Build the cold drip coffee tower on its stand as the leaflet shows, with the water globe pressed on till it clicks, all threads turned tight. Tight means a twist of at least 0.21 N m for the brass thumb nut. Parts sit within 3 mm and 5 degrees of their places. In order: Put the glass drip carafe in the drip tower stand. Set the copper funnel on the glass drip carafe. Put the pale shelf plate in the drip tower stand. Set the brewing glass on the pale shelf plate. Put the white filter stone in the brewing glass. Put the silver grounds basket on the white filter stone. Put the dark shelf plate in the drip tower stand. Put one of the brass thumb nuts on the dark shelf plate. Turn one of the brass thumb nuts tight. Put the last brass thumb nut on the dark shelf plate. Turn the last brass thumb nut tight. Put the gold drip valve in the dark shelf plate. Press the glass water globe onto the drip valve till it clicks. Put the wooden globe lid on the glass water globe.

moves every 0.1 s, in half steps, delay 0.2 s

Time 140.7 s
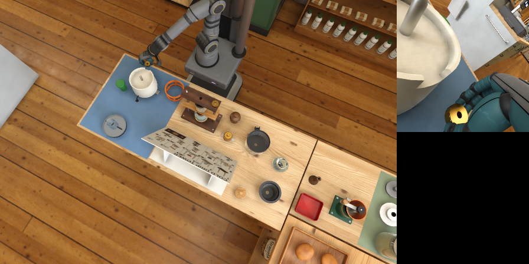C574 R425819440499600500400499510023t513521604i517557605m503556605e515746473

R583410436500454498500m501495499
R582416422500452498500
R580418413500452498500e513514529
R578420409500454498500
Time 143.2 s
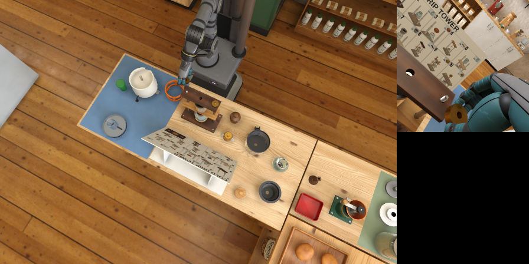C574 R483760381500600500446500416023t513521604i518557605m504556606e513746474

R498516465
R498520479
R497526493500500502500
R498526498500502502500
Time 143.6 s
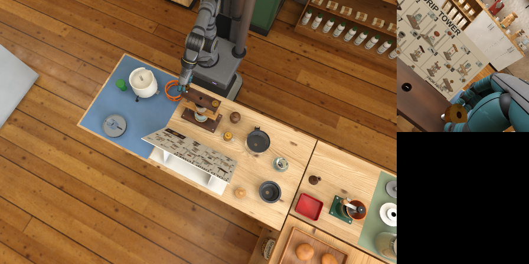C574 R483762374500600500446500416023t514521604i518557605m504555606e510745468

R498520500500518500500
R498512500500538500500
R498504500500552500500
R498500500500560500500
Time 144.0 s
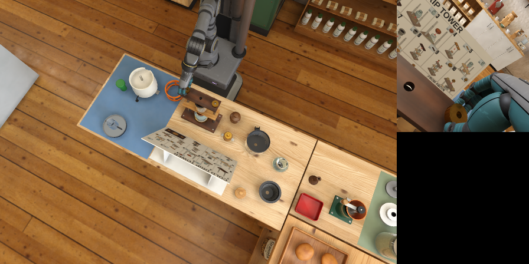C574 R483766373500600500444500417023t514521604i518557605m504555606e510745468

R498500500500562500500
R498500500500560500500
R498500500500544500500
hold
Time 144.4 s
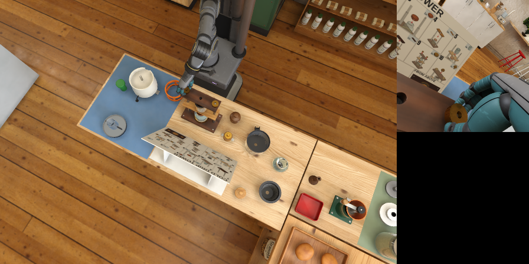C574 R483766373500600500422500438023t513521604i518557605m504556606e509745465

hold
hold
hold
Rt501512497m500494497
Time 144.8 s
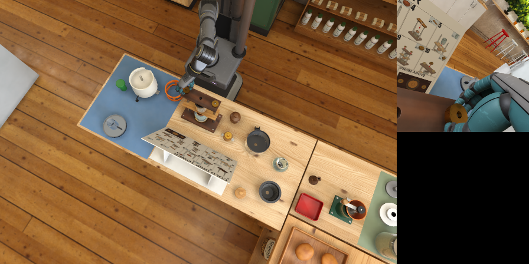C574 R483766373500600500411500454023t513521604i518557605m504556606e508745461

Rt500506499i500496499m500497499
Rt500501500i500500501m500500501
Rt500499500i500501500m500501500
Rt500499500i500502500m500502500
Rt500498500i500502500m500502500
Rt500497500i500503500m500503500
Rt500492500i500508500m500510500
Rt500487500i500513500m500515500
Rt500490500
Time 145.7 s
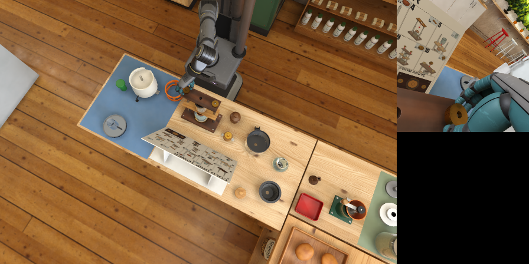C574 R483766373500600500411500454030t513517605i518561605m503559606e508745461

Rm500507499
hold
Ri499500500
R485500503
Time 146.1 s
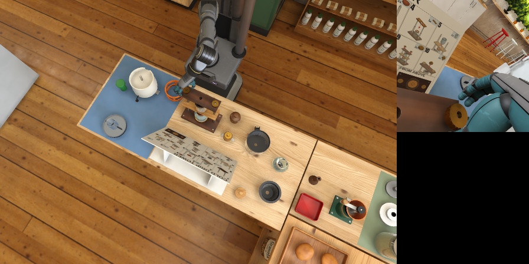C574 R483766373500600500411500454054t513506605i518573606m503573605e508745461

R460502509
R455502504500498500500
R474502489500492500500
R499500471500486500500
R507500463500484500500
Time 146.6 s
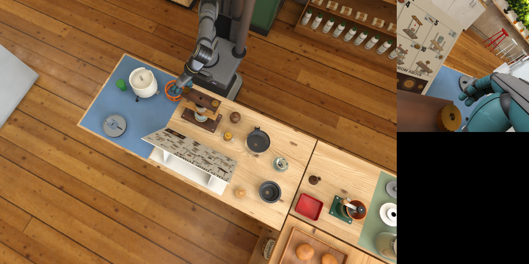C574 R479767374500600500411500454054t513506605i517572606m503573605e508745462

R504502460500484500500
R491500460498484500500t504505500
R480500466498484500500t504508501
R468500474498484500500t503511501
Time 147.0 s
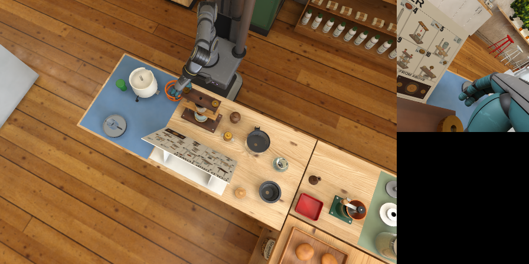C574 R479767369500600501415500447061t510500604i517572606m503573605e507746459

R461500491500484500500t499512500
R462500505500482500500t495513500
R470500521500482500500t492510500
R484502530500482500500
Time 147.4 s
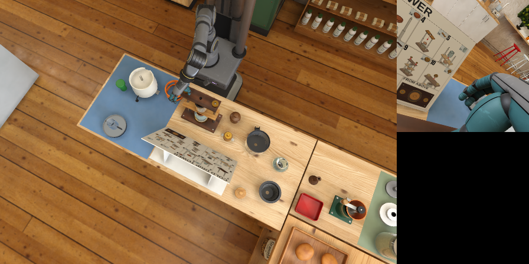C574 R476767364500600500421500439057t521503604i517572606m503573605e505746456

R502500533500482502500t489499500
R517500530500482500500t491495500
R529500520500482500500t493491500
R537500509500482500500t497489500
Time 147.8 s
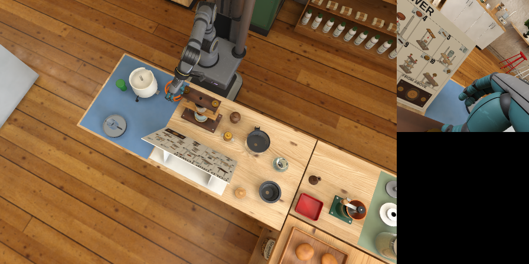C574 R473767368500600500426500432043t514517604i517572606m503573605e506745460

R538500495500482500500t501490500
R534500480500482500500t504492500
R524500470500482500500t507495500
R511500461500484500500t509498501
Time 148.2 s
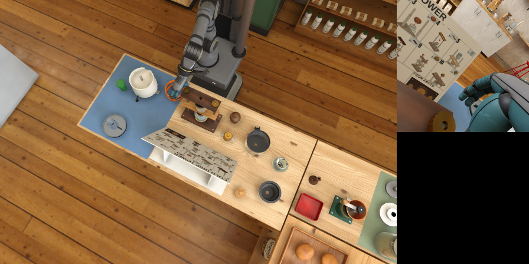C574 R477767370500600500434500425053t504508604i517572606m503573605e509745464

R495500460500484500500t511502501
R480500464500484500500t509506501
R470502476500484500500t504509500
R465500489500484500500t499510500
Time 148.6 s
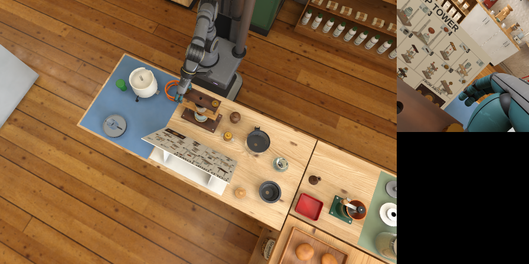C574 R481766366500600500441500419063t512497604i517572606m503573605e507745461

R466500506500484500500t495510500
R472500519500482500500t494508501
R482500531500482500500t490504501
R497502536500482500500t487498501
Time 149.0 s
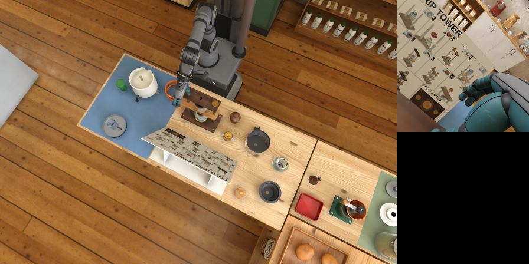C574 R478767362500600500448500414054t525506604i517572606m503573605e505746458

R514502533500482500500t487491501
R527502528500482500500t487485500
R538502515500480500500t492481500
R541502498500482500500t498481500
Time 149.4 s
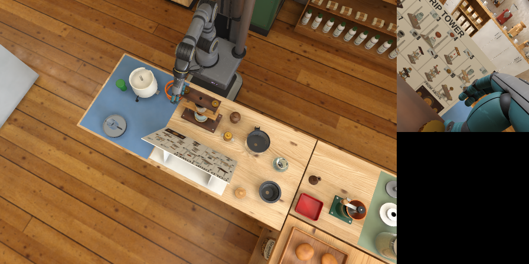C574 R476766366500600500456500410038t513522603i517572606m503573605e507745462

R536500482500482500500t503486500
R524500470500484500500t506492500
R509500465500484500500t507498500
R497500463500484500500t508503501
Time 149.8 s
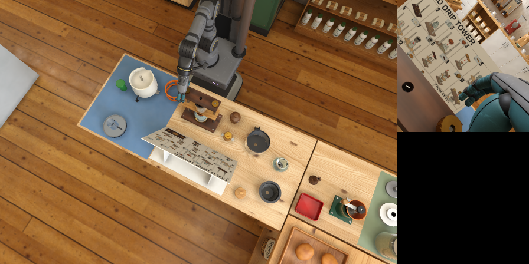C574 R482767368500600500466500406060t504500603i517572606m503573605e508745465

R484500466500482500500t507508501
R472500476500482500500t502511501
R465500491500482500500t496512500
R466500508500482500500t493511500
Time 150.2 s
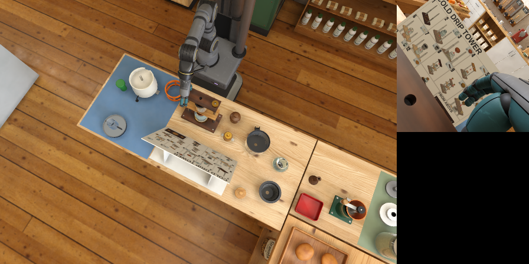C574 R483767363500600500475500403066t518495604i517572606m503573605e506745460

R470500521500482500500t488510500
R478502532500482500500t482506500
R493502537500482500500t482497501
R511504537500482500500t484489501
